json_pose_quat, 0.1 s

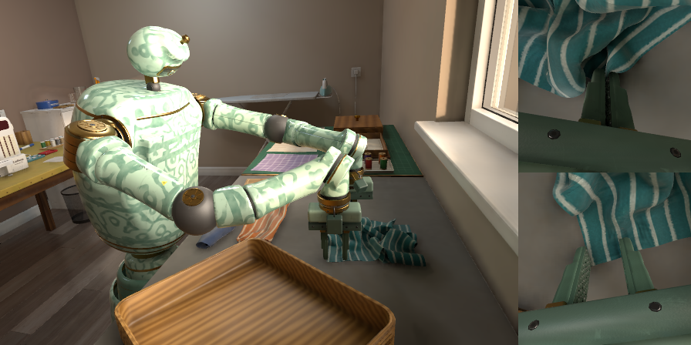R 635 -129 15, 1 3 -100, 99 13 1, 31. L 656 34 14, 2 -3 -100, -99 -15 -2, 2. Base. Camera 718 -804 454, -33 89 -33, 94 32 -8
{"right": {"position": [0.635, -0.129, 0.015], "rotation": [0.008, -0.660, -0.751, -0.016], "gripper": 0.031}, "left": {"position": [0.656, 0.034, 0.014], "rotation": [0.005, 0.759, -0.651, 0.018], "gripper": 0.002}, "base": [0.000, 0.000, 0.000]}

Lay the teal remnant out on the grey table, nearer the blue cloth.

{"right": {"position": [0.636, -0.129, 0.010]}, "left": {"position": [0.656, 0.034, 0.011]}}
